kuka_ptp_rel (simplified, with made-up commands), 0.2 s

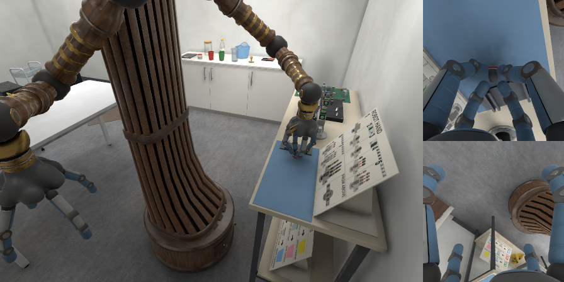R joints -13 -52 75 128 52 -102 -129, 50 -640 980, 0 0 -100, 0 100 0, 195, tips 0 -110 179, 109 0 179, 0 109 179, -109 0 179. L joints 45 53 -108 98 50 -81 84, 568 118 823, -1 0 -100, -93 -37 1, 26, tips 0 21 179, 25 0 179, 0 -24 179, -24 0 179. Torso joints 504. Base. Camera 581 -784 1448, -37 74 -56, 90 43 -3

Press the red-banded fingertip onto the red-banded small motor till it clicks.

R: PTP_REL {A1 0.05, A2 0.02, A3 -0.11, A4 -0.06, A5 -0.09, A6 0.10, A7 -0.05}
L: PTP_REL {A1 -0.25, A2 -0.12, A3 -0.80, A4 -1.16, A5 -0.15, A6 1.32, A7 -0.12}
L: GRIP(16.2)
L: SET_thumb({thumb_x 0.0, thumb_y -3.9, thumb_z 0.1})
L: SET_index({index_x -2.4, index_y 0.0, index_z 0.1})
L: SET_middle({middle_x 0.0, middle_y 3.1, middle_z 0.1})
L: SET_ring({ring_x 2.6, ring_y 0.0, ring_z 0.1})
SET_torso({t1 1.0})
